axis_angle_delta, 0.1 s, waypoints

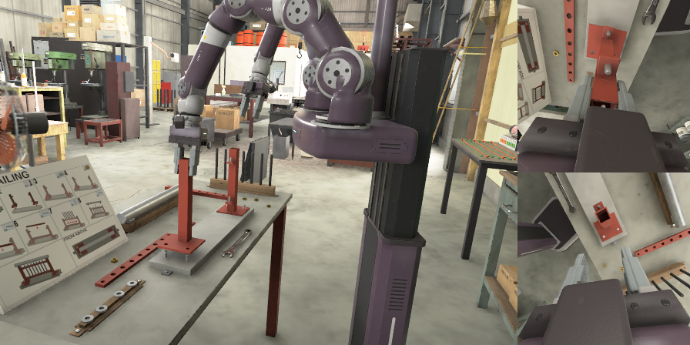R 301 -409 393, 18 29 -94, 85 -53 0, 50. L 445 15 267, 4 13 -99, -97 26 -1, 34. Base. Camera 214 1034 527, 3 -97 -24, -100 -4 5

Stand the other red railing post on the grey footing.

right position: -0.1 0.0 0.0; rotation: -0.85 0.11 0.52 0.3
left position: 0.0 0.6 -0.1; rotation: 0.95 -0.25 -0.18 0.9; gripper: 2.4
base: 0.0 0.0 0.0
